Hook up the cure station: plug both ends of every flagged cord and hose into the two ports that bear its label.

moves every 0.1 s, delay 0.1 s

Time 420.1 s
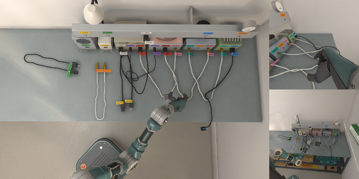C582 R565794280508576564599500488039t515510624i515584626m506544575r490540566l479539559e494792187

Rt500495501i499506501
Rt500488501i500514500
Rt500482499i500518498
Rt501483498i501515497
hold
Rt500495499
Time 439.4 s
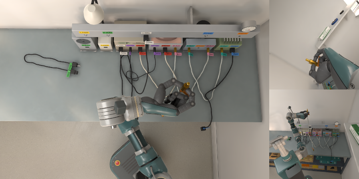C582 R541642269566500575575500434001t521537605i522561607m506545563r490543556l478542551e487726254

Rt503515493i500484490 B468465492
B474471493
B480477495
Ri503485491 B486483497
B492491498
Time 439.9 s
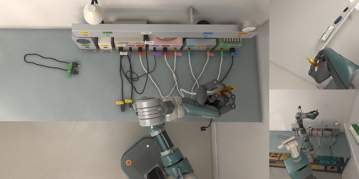C582 R567642268568500573573500432001t523536606i518560607m506545563r490543556l478542551e514726254

hold
hold
hold
hold
hold
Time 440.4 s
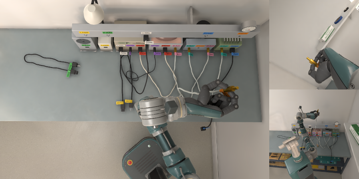C582 R568642268568500573573500432001t523536606i518560607m506545563r490543556l478542551e518726254

Rt500515492i503486492
hold
hold
hold
hold
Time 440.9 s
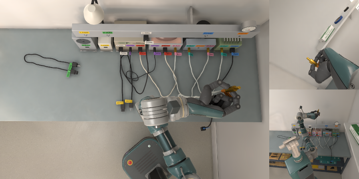C582 R569642268568500573573500432001t522537606i518560607m506545563r490543556l478542551e518726254

hold
hold
Rt499515491
hold
hold
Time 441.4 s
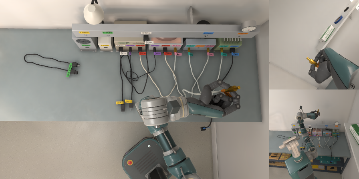C582 R569642268568500573573500432001t522537606i518561607m506545563r490543556l478542551e518726254

hold
hold
hold
hold
hold
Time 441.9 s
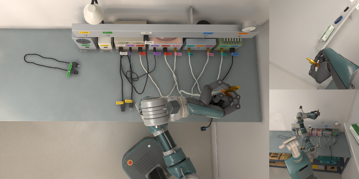C582 R569642268568500573573500432001t521537606i518561607m506545563r490543556l478542551e518726254

hold
hold
hold
hold
hold
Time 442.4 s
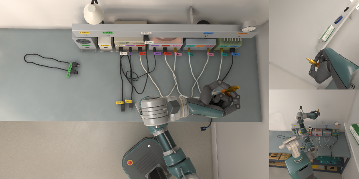C582 R569642268568500573573500432001t521537606i518561607m506545563r490543556l478542551e518726254

hold
hold
hold
hold
Rt499515491i503485491
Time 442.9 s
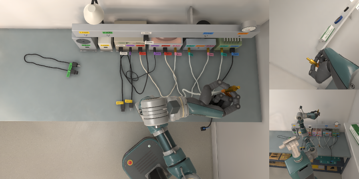C582 R569642268568500573573500432001t521537606i518561607m506545563r490543556l478542551e518726254

hold
hold
hold
hold
hold
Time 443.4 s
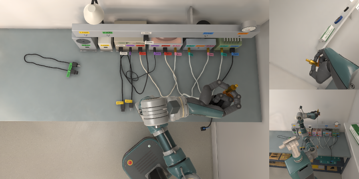C582 R569642268568500573573500432001t519537606i520561607m506545563r490543556l478542551e518726254

hold
hold
hold
hold
hold
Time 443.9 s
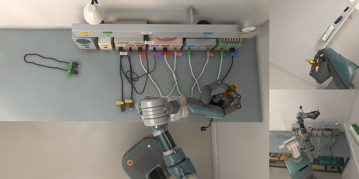C582 R569642268568500573573500432001t519537606i520561607m506545563r490543556l478542551e518726254

hold
hold
hold
hold
hold
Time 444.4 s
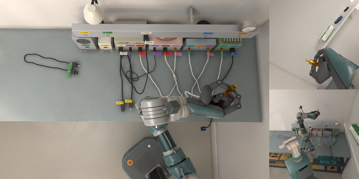C582 R569642268568500573573500432001t519537606i520561607m506545563r490543556l478542551e518726254

R503509498
R506520499
R508527500499500501500
R508529500
R508530500499500501500
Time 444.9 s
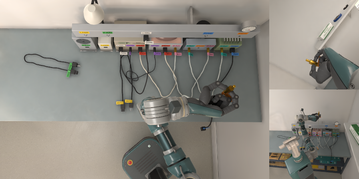C582 R571651269568501573573500432001t519537606i520561607m506545563r490543556l478542551e520733254

R508530500
R509530499499500501500
R509530500499499501500t502511494i500488493m500501499r500501499
R511529500498499502500t501507497i499492496l500501499
R512528501497500503500t501506497i499493497
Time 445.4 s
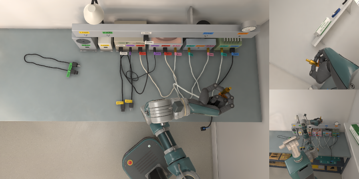C582 R576668270567503574574500433002t519536606i518561607m506545563r490543556l478542551e524749252

R515526501496500504500t501509496i501492496
R517525502496500504500t501507497i501494497
R518524502495500505500l500499501
R519523502494500505500
R519523502494500505500t500508496i501493496
